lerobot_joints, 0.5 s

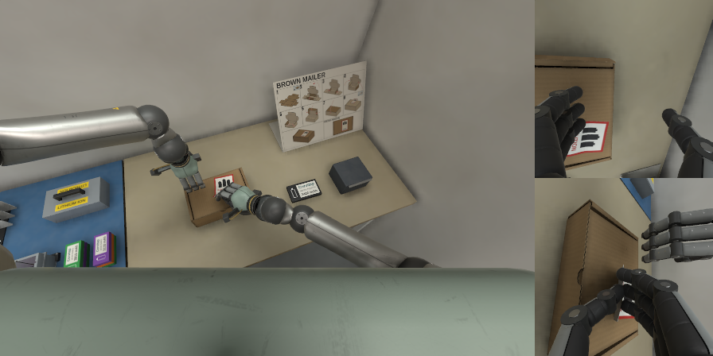R joints 13 20 -60 99 -12 -27 39, 446 151 123, 44 73 -53, 49 30 82, 0, tips 0 -7 144, 23 0 146, 0 3 147, -23 1 145. L joints 76 48 -102 104 -65 -31 -16, 526 271 148, 27 10 -96, 89 35 28, 99, tips 0 59 145, 23 -59 146, 0 -58 147, -23 -58 146. Torso joints 902. Base. Head 0 60. Camera 121 2 812, 50 0 -87, 0 -100 0
{"right_j1.pos": 12.7, "right_j2.pos": 19.6, "right_j3.pos": -59.7, "right_j4.pos": 98.5, "right_j5.pos": -11.6, "right_j6.pos": -27.5, "right_j7.pos": 38.8, "right_grip.pos": 0, "right_thumb_x.pos": 0.0, "right_thumb_y.pos": -7.3, "right_thumb_z.pos": 144.1, "right_index_x.pos": 23.0, "right_index_y.pos": 0.5, "right_index_z.pos": 145.7, "right_middle_x.pos": 0.0, "right_middle_y.pos": 3.3, "right_middle_z.pos": 146.6, "right_ring_x.pos": -23.0, "right_ring_y.pos": 1.2, "right_ring_z.pos": 145.0, "left_j1.pos": 75.8, "left_j2.pos": 48.2, "left_j3.pos": -102.2, "left_j4.pos": 104.2, "left_j5.pos": -65.0, "left_j6.pos": -30.6, "left_j7.pos": -16.4, "left_grip.pos": 79, "left_thumb_x.pos": 0.0, "left_thumb_y.pos": 59.0, "left_thumb_z.pos": 145.3, "left_index_x.pos": 23.0, "left_index_y.pos": -58.7, "left_index_z.pos": 146.2, "left_middle_x.pos": 0.0, "left_middle_y.pos": -57.9, "left_middle_z.pos": 146.8, "left_ring_x.pos": -23.0, "left_ring_y.pos": -57.6, "left_ring_z.pos": 146.5, "t1.pos": 902.3, "forward.pos": 0.0, "left.pos": 0.0, "turn_left.pos": 0.0, "pan.pos": 0.1, "tilt.pos": 59.9}

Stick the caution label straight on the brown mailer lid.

{"right_j1.pos": 13.4, "right_j2.pos": 18.7, "right_j3.pos": -61.9, "right_j4.pos": 100.2, "right_j5.pos": -8.8, "right_j6.pos": -34.5, "right_j7.pos": 34.6, "right_grip.pos": 0, "right_thumb_x.pos": 0.0, "right_thumb_y.pos": -4.8, "right_thumb_z.pos": 142.9, "right_index_x.pos": 23.0, "right_index_y.pos": 1.2, "right_index_z.pos": 145.8, "right_middle_x.pos": 0.0, "right_middle_y.pos": -0.9, "right_middle_z.pos": 145.2, "right_ring_x.pos": -23.0, "right_ring_y.pos": 1.3, "right_ring_z.pos": 145.0, "left_j1.pos": 75.8, "left_j2.pos": 48.2, "left_j3.pos": -102.2, "left_j4.pos": 104.2, "left_j5.pos": -65.0, "left_j6.pos": -30.6, "left_j7.pos": -16.4, "left_grip.pos": 79, "left_thumb_x.pos": 0.0, "left_thumb_y.pos": 59.3, "left_thumb_z.pos": 145.2, "left_index_x.pos": 23.0, "left_index_y.pos": -58.7, "left_index_z.pos": 146.3, "left_middle_x.pos": 0.0, "left_middle_y.pos": -57.7, "left_middle_z.pos": 146.3, "left_ring_x.pos": -23.0, "left_ring_y.pos": -58.5, "left_ring_z.pos": 147.0, "t1.pos": 902.3, "forward.pos": 0.0, "left.pos": -0.1, "turn_left.pos": 0.0, "pan.pos": 0.0, "tilt.pos": 59.9}
